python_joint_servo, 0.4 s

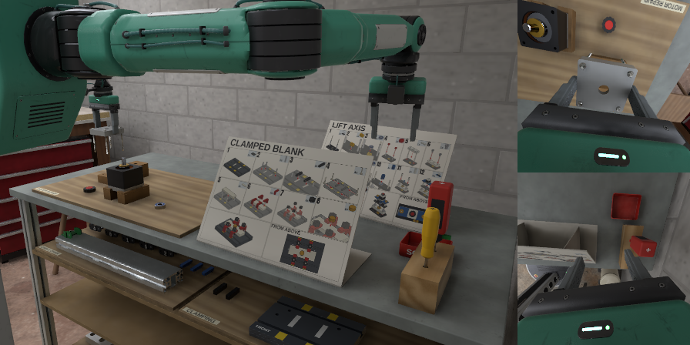R joints 89 101 -86 84 -88 85 -19, 394 -775 320, 14 0 -99, 4 -100 0, 70. L joints 91 43 -101 96 -91 79 -138, 616 235 227, 0 0 -100, 18 98 0, 86. Torso joints 807. Base. Camera -552 -845 490, 89 37 -28, 38 -92 0
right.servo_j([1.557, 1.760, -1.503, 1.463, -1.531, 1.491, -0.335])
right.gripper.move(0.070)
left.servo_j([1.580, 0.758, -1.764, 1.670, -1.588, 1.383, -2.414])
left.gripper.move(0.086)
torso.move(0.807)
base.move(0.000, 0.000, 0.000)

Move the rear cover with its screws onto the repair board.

right.servo_j([1.569, 1.820, -1.496, 1.759, -1.463, 1.378, -0.330])
left.servo_j([1.454, 0.736, -1.808, 1.572, -1.672, 1.256, -2.464])
left.gripper.move(0.070)
torso.move(0.805)
